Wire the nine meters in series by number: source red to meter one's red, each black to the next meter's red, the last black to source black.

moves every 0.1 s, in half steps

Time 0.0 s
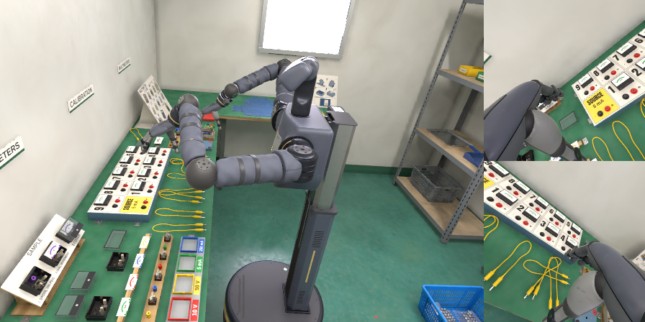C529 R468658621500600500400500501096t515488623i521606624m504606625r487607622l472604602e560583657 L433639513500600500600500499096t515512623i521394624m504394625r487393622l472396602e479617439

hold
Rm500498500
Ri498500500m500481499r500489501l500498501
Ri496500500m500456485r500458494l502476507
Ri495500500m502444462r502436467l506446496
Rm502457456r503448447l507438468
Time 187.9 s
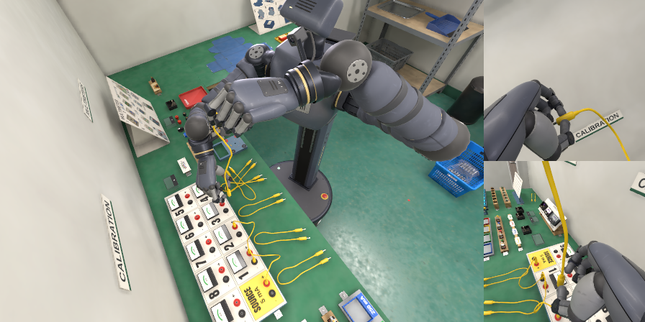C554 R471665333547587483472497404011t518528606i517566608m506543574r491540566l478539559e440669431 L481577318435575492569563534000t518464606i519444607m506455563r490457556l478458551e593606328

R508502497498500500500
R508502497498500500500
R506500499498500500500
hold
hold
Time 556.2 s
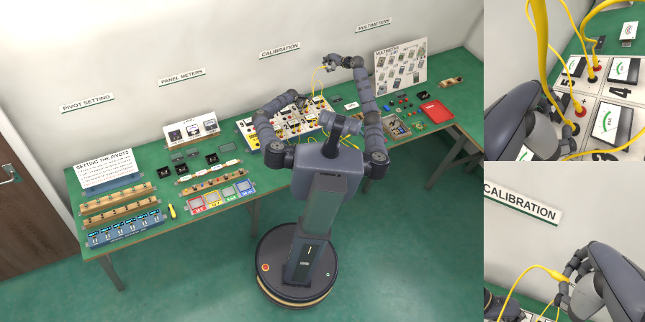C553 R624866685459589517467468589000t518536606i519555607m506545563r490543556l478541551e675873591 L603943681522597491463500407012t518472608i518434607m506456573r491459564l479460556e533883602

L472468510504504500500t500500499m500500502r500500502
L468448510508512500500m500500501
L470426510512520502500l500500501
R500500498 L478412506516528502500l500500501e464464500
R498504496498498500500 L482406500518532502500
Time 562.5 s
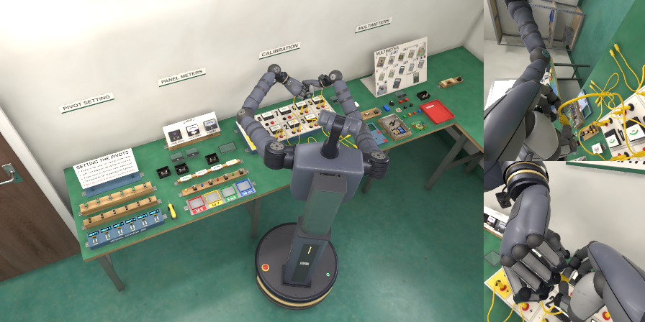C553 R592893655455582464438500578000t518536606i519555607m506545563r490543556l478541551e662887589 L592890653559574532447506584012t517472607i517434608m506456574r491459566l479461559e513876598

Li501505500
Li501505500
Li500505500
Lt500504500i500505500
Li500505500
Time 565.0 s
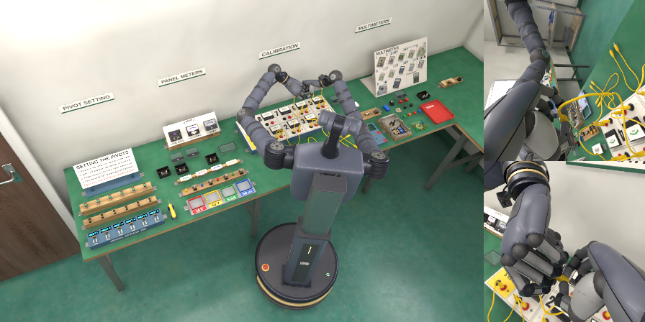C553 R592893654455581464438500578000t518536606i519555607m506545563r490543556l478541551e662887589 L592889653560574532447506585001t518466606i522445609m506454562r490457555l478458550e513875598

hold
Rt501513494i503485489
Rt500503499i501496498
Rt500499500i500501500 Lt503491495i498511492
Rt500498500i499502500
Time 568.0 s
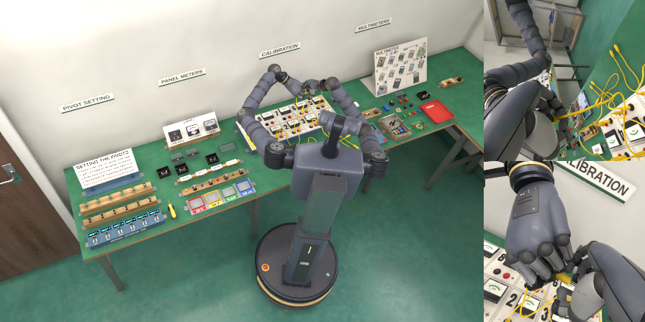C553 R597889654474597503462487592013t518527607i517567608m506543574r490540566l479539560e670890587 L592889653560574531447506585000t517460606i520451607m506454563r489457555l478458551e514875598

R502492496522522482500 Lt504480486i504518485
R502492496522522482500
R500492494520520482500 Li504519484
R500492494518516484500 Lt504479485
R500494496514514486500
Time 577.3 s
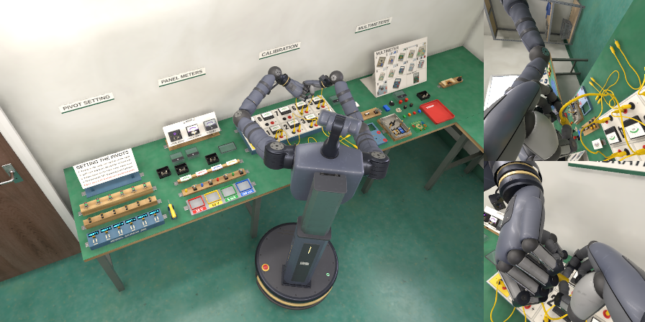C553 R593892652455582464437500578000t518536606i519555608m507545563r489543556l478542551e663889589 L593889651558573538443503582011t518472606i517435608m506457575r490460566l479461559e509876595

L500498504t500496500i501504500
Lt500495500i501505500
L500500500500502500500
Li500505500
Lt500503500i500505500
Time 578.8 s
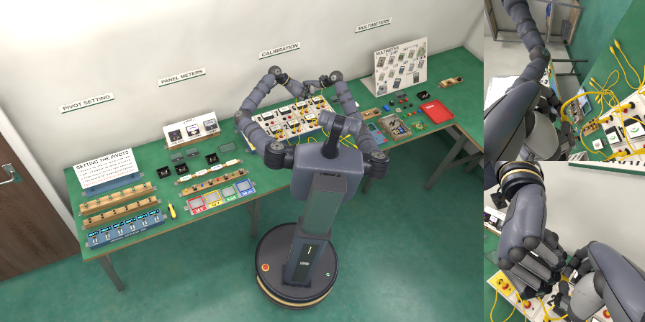C553 R593892652455582464437500578000t518536606i519555608m507545563r489543556l478542551e663889589 L593888651558573537444503582001t518466607i519444608m506457570r491460562l479460556e510876596

Lt502483489i504519487m500500497r499500497l500500498
Lt501487492i503515489m500500497l500500498
Lt501491495i503512493m500500497r500500497l500500498
Lm500500497r500499497l500499498
Lm500500497l500499498
Rt501516492i504482486
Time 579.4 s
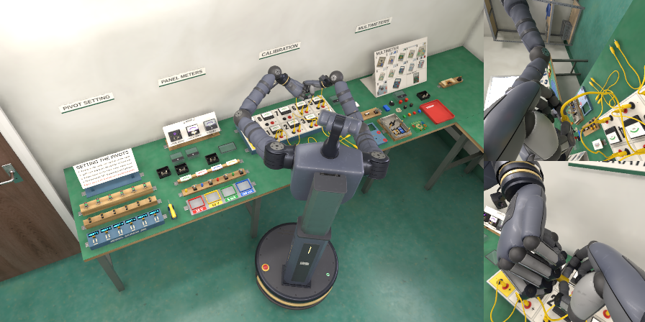C553 R593892652455582464437500578000t518536606i519555608m507545563r489543556l478542551e663889589 L592888651558573537444503582001t518466607i518444609m506457564r490459557l478459552e510876596

Rt500506497i501492495 Li503512492m500499499r500499499l500499499
Rt500499500i500501500
Rt500498500i500502500
Rt500497500i500503500 Lt500491495m500499500r499498499
Rt501495501i500504499
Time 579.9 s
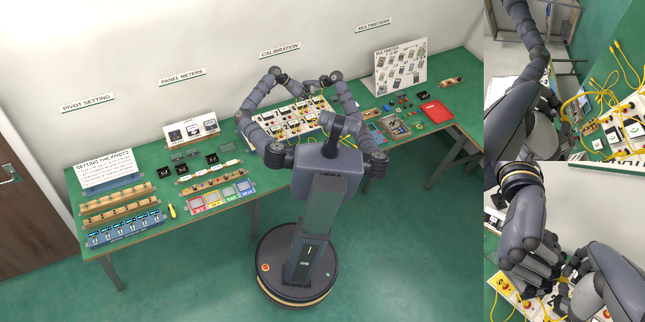C553 R593892652455582464437500578003t518533606i518558608m507545563r489543556l478542551e663889589 L592889651558573537443503582001t518466607i518445609m506455563r490458556l478458551e509876596

Rt500490501i499510499m500499505r500500503l500500502
Rt500494501m500500506r500498506l501498505
Rt499498499i499506500m500500506r500499504l501497505
Rt499501499m500500506r500498506l501498505
Rm500499505l500500503
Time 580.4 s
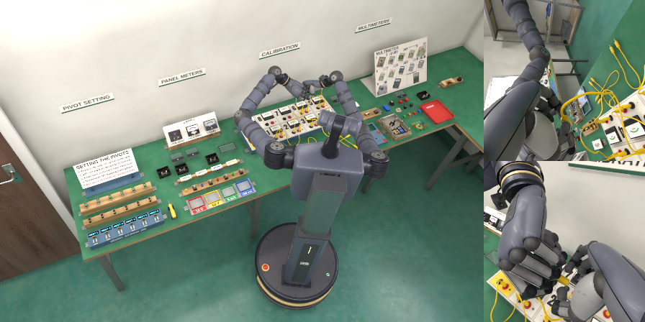C553 R593892652455582464437500578014t517527606i517567607m507544570r490541562l478539556e663889589 L592889651558573537443503582001t518466607i518445609m506455563r490457556l478458551e510876596

R506496504r501498503l500500502
R514492510m500500502r500500502l500500502
R530488522
R548488534 L500500500498498500500
R566488536500502498500 L500500504496492498500
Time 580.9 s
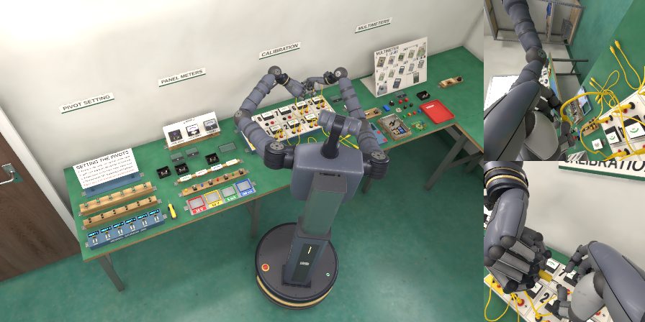C553 R600889658455582464438500578014t517527606i517567607m507544574r490540566l478539559e664885590 L592889651558573537442504582001t517466607i519445609m506455563r490457556l478458551e510876596

R578490528502504496500 L500502506492486498500
R582486502504506494500 L498504508486480498500
R584482472504510492500 L498506510480474498500
R582480448506512490500e584534470 L496508512478470498500
R582478434506514488500e586532464 L496508512478468498500
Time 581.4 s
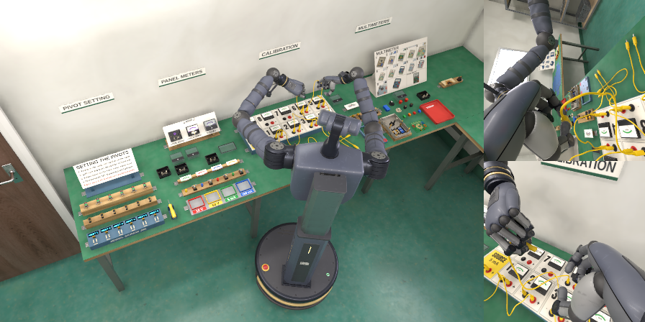C553 R622885653458586471444501583014t517527606i517567607m507544574r490540566l478540559e679886587 L592890654551578537426517566001t517466607i519445609m506455563r490457556l478458551e508878594

R580476428506514486500 L496506512478468496500
R578474430506514486500 L496506512478468496500
R578476430506512486500 L496508514478468498500
R580476430506512488500 L496508514478470498500
R582476430504514488500 L496506514478470496500
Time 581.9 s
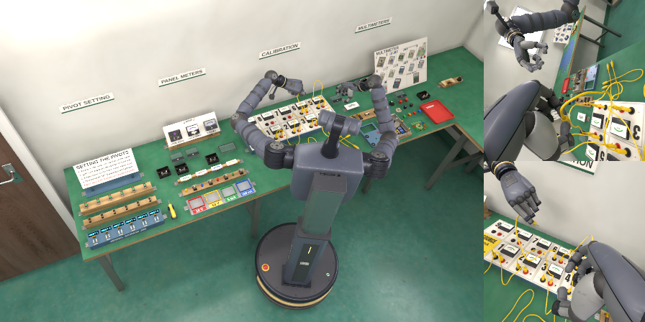C553 R644879635466592482456501590014t517527606i517567607m507544574r490540566l478540559e699891576 L590893658543584534412530537001t517466607i519445609m506455563r490457556l478458551e505878593

R582476430504514486500e582482448 L496508514478468496500
R580474430506514486500e586472442 L496508514480468498500
R580474430506512488500e590464430 L496506512480468498500
R578474432504512488500e580466428 L496504514478468498500
R576476434504512488500 L496506514478468496500
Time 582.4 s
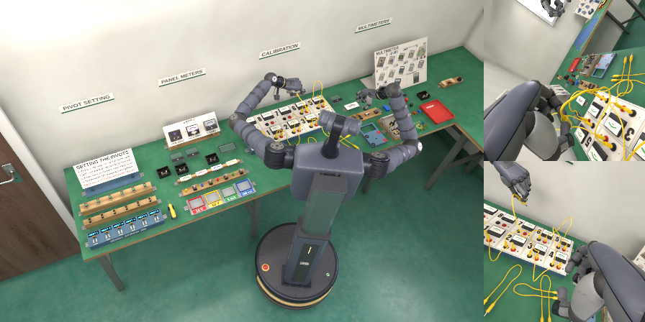C553 R666873617476597491468500595014t517527606i517567607m507544574r490540566l478540559e721885559 L589895661535589527407536503001t517466607i519445609m506455563r490457556l478458551e503878591

R562482446504512490500 L496508514478468496500e492490498
R546486460502508492500e538478450 L494510514478470498500e492486498
R526492478500504494500e528474464 L494506516478470498500e494484500
R510496492e518480478 L494506516478468496500
R502500500500500500500 L496508516478468496500
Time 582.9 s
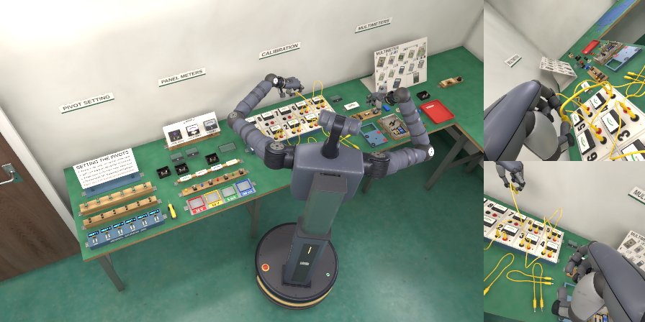C553 R674870610480598495473500596014t517527606i517567607m507544574r490540566l478540559e730879548 L588897664532593519411536472001t517466607i519445609m506455563r490457556l478458551e501875591

L494508516478468498500
R500500500 L496508516478468498500
L496508514478468498500
L496514514478468498500
L496524512478468496500
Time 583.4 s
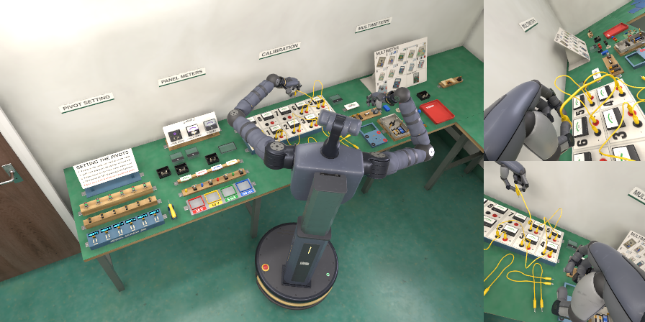C553 R674870610480598495473500596014t517527606i517567607m507544574r490540566l478540559e731879547 L586900669530595508427528438001t517466607i519445609m506455563r490457556l478458551e501872592

L496540510478468496500
L496556510478468498500
L496570508478470498500
L498574506478470498500e508512502
L498576506478468498500
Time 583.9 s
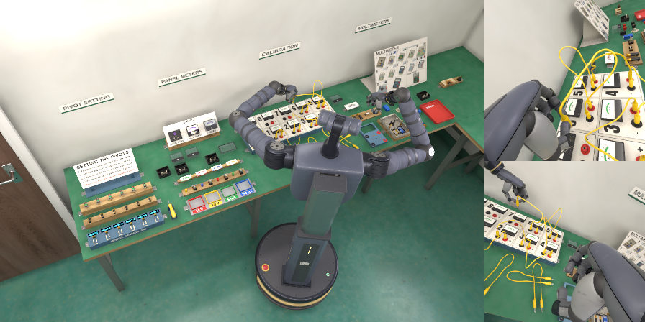C553 R674870610480598495473500596014t517527606i517567607m507544574r490540566l478540559e731879547 L585915670531595497446516417001t517466607i519445609m506455563r490457556l478458551e503875592

L498574508480470498500
L498574504484476498500
L498566504488482498500
L500550502
L500532500498496500500
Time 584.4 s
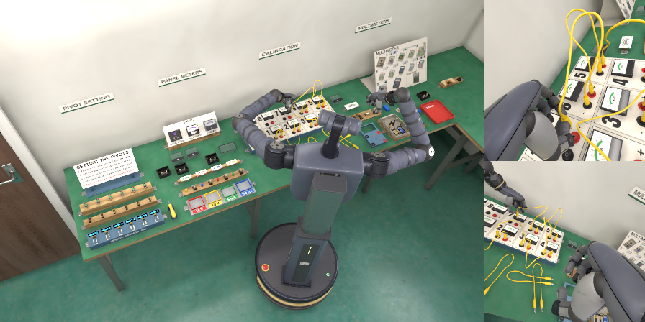C553 R674870610480598495473500596014t517527606i517567607m507544574r490540566l478540559e731879547 L585933671534593491463505407001t517466607i519445609m506455563r490457556l478458551e507881593

L500516498
hold
hold
hold
hold
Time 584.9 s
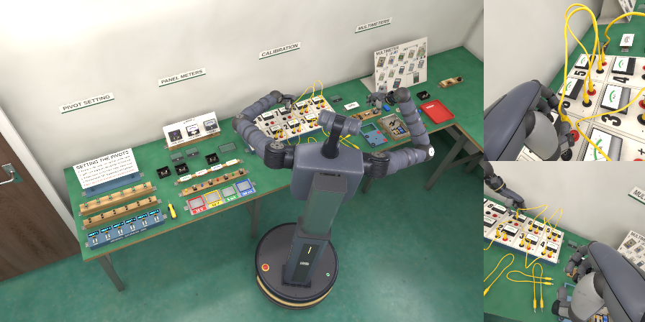C553 R674870610480598495473500596014t517527606i517567607m507544574r490540566l478540559e731879547 L585935671534594491464505407001t517466607i519445609m506455563r490457556l478458551e507882593

hold
hold
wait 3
L498510502502500504500
L498522502502500506500
L498530502502500508500
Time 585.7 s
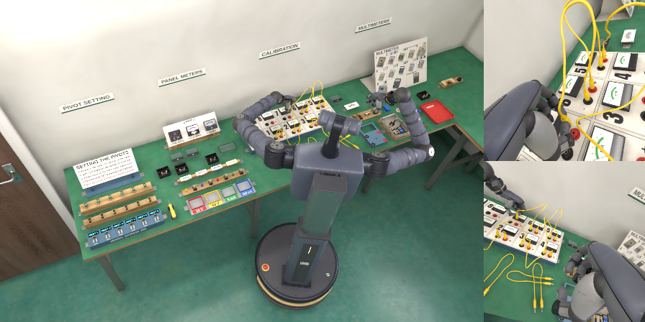C553 R674870610480598495473500596014t517527606i517567607m507544574r490540566l478540559e731879547 L585937672532594492464505407001t517466607i519445609m506455563r490457556l478458551e508882593

L498530502502500508500e510502506
L498524502
L500514500
L500508500
hold
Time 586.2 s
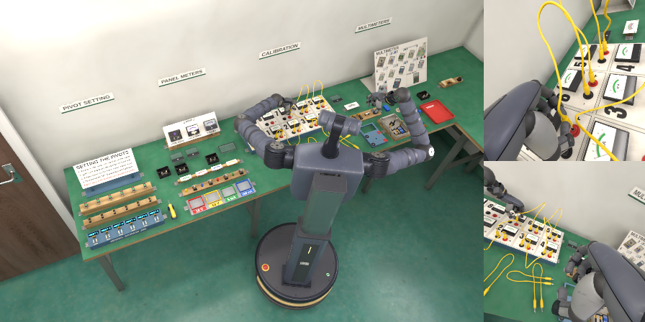C553 R674870610480598495473500596014t517527606i517567607m507544574r490540566l478540559e731879547 L585942672529595493463504407001t517466607i519445609m506455563r490457556l478458551e509883594

hold
hold
hold
hold
hold
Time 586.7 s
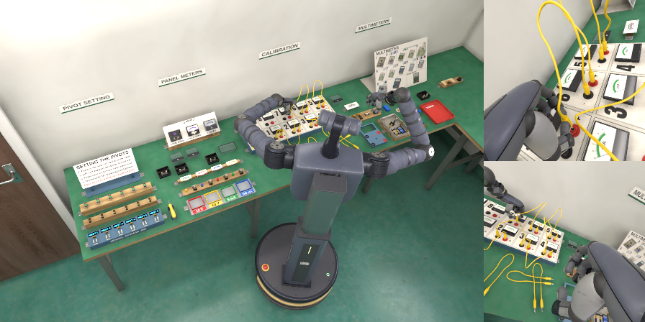C553 R674870610480598495473500596014t517527606i517567607m507544574r490540566l478540559e731879547 L585942672529595493463504407001t517466607i519445609m506455563r490457556l478458551e509883594

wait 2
L500502498
L500506498
L500508498
L500508500
L500506500
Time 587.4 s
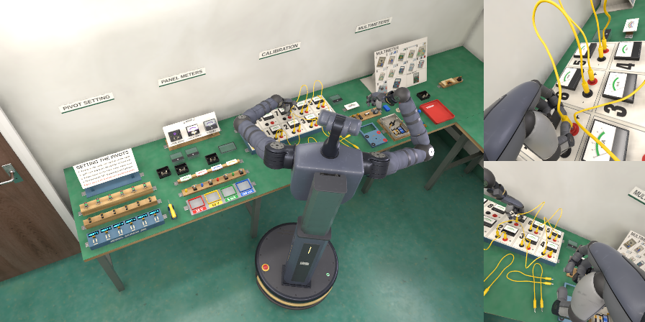C553 R674870610480598495473500596014t517527606i517567607m507544574r490540566l478540559e731879547 L585944672529595493463504407001t517466607i519445609m506455563r490457556l478458551e510884593

L500506500
L500506500
L500508498
L500508498t501489494i503514491
L500510500t501487492i504516489
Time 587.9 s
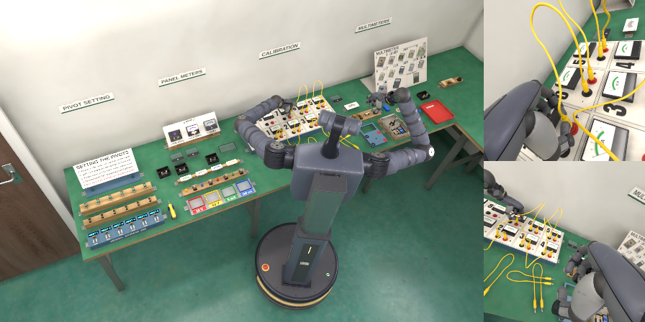C553 R674870610480598495473500596014t517527606i517567607m507544574r490540566l478540559e731879547 L585945672529595493463504407001t517466607i519444608m506455563r490457556l478458551e510884593

L498512500t501484490i504518487
L498512500t502482489i505520486
L498512500t502480488i505521484
L500514498t502479487i505522483
hold
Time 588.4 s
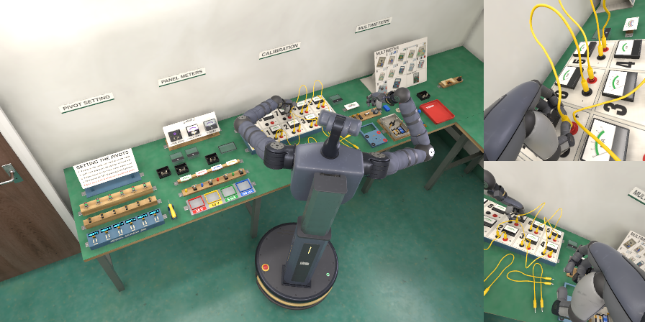C553 R674870610480598495473500596014t517527606i517567607m507544574r490540566l478540559e731879547 L585946672529595493463504407001t517466607i519445608m506455563r490457556l478458551e510885593

L500512500
L498508500
hold
hold
L500510500
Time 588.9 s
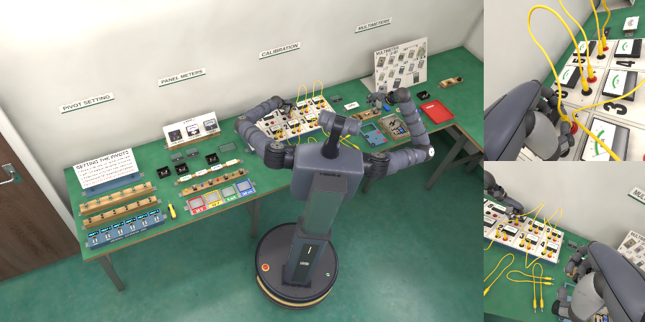C553 R674870610480598495473500596014t517527606i517567607m507544574r490540566l478540559e731879547 L585946672529595493463504407001t518466607i519444609m506455563r490457556l478458551e510885593

L500514500
L500518500
L498520500
L498522498
L498524498
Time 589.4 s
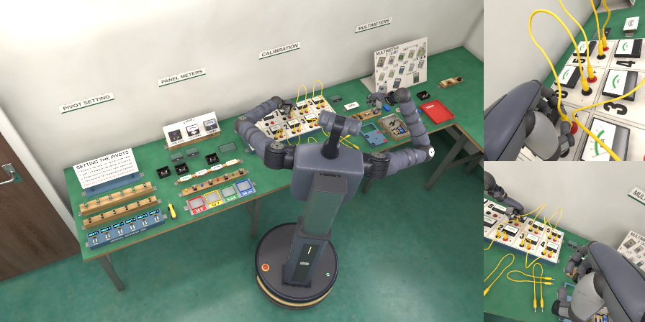C553 R674870609480598495473500596014t517527606i517567607m507544574r490540566l478540559e731879547 L585946672529595494463505407001t518466606i519444608m506455563r490457556l478458551e510886593

L498526498
hold
L500526498
L502520498
L504518496
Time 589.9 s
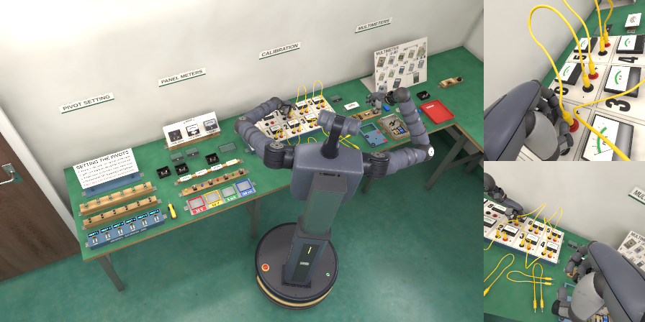C553 R674870610480598495473500596014t517527606i517567607m507544574r490540566l478540559e730879548 L584949672529595493464505407000t516465606i519445608m506455563r490457556l478458551e510886593

L506516496
L506520496
hold
hold
hold
L504502500t504482488i505519485
